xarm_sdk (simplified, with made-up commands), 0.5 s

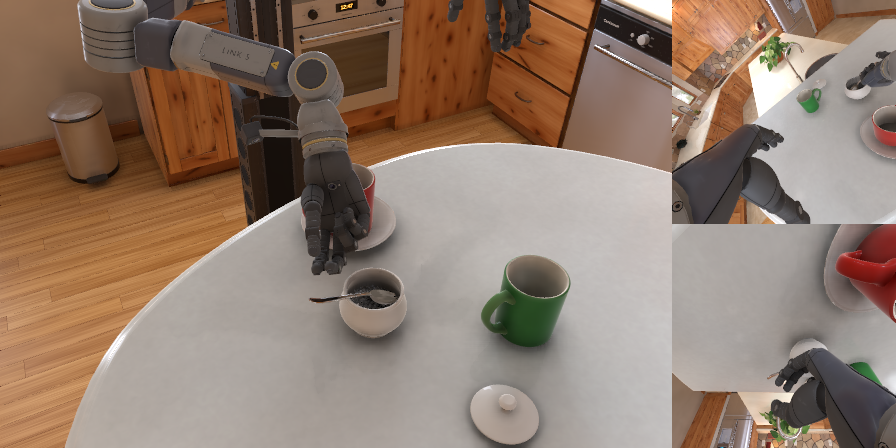R 724 -230 125, 86 -50 -9, 8 30 -95, 18, tips 15 30 125, 24 63 125, 6 64 125, -10 40 66, -21 39 60. L 524 121 274, 0 0 -100, -100 0 0, 96, tips 15 12 123, 21 -106 124, 4 -106 125, -13 -107 122, -28 -104 102. Camera 1229 -448 640, -69 33 -64, 44 90 -1
right.set_servo_cartesian([724.5, -230.4, 125.4, -95.2, 17.6, -122.0])
right.set_gripper_position(159)
right.move_thumb(15.3, 30.4, 124.9)
right.move_index(23.7, 63.2, 125.4)
right.move_middle(5.9, 63.7, 124.9)
right.move_ring(-9.8, 40.3, 66.4)
right.move_little(-21.3, 39.2, 59.9)
left.set_servo_cartesian([524.1, 121.4, 273.9, 179.8, 0.0, -89.9])
left.set_gripper_position(850)
left.move_thumb(15.1, 12.0, 123.1)
left.move_index(21.1, -105.7, 124.2)
left.move_middle(4.0, -106.2, 125.3)
left.move_ring(-12.5, -106.9, 121.5)
left.move_little(-28.1, -104.4, 102.2)

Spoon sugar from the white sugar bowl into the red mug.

right.set_servo_cartesian([717.6, -240.5, 98.6, -91.7, -10.0, -97.7])
right.set_gripper_position(154)
right.move_thumb(15.4, 30.4, 125.0)
right.move_index(23.7, 63.6, 125.0)
right.move_middle(5.9, 63.8, 124.9)
right.move_little(-21.0, 39.2, 60.0)
left.set_servo_cartesian([524.1, 121.6, 273.6, 179.9, 0.0, -89.9])
